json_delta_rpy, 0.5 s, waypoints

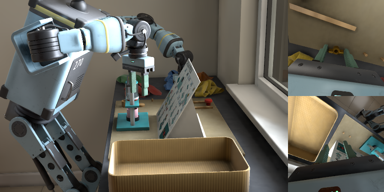R 447 -349 263, 0 0 -100, -84 55 0, 47. L 507 388 27, 0 0 -100, -95 -31 0, 52. Base. Camera 784 -1714 654, -22 93 -28, 98 22 -3

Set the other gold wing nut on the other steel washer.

{"right": {"rotation": {"roll": -0.3, "pitch": 0.0, "yaw": -0.4}}, "left": {"position": {"x": -1.4, "y": -3.9, "z": 12.9}, "grip": 0.30}, "base": {"forward": 0.1, "left": 0.3, "turn_left": 0.0}}
